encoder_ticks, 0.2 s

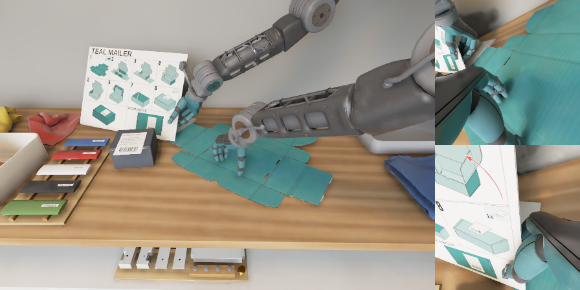R joints 23 1 -24 46 -26 -48 165, 631 -190 67, 75 25 -61, -16 -83 -54, 0, tips 6 32 124, 21 44 122, 6 44 122, -12 46 120. L joints 25 18 -71 66 45 -25 -16, 419 -1 17, 1 -1 -100, -50 86 -1, 71, tips 15 -6 125, 21 -93 125, 4 -90 125, -12 -90 122. Torso joints 591. Base. Camera 442 579 471, 3 -83 -55, -100 -3 -1
2309,2057,1771,2575,1755,1498,3929,0,6,32,124,21,44,122,6,44,122,-12,46,120,2328,2249,1243,2796,2554,1763,1861,71,15,-6,125,21,-93,125,4,-90,125,-12,-90,122,591,0,0,2048

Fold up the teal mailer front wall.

2306,2053,1774,2579,1750,1493,3932,0,19,71,107,19,34,116,5,40,120,-12,45,119,2327,2250,1245,2798,2552,1762,1862,68,15,-6,125,21,-90,126,4,-88,125,-12,-90,122,590,0,0,2048
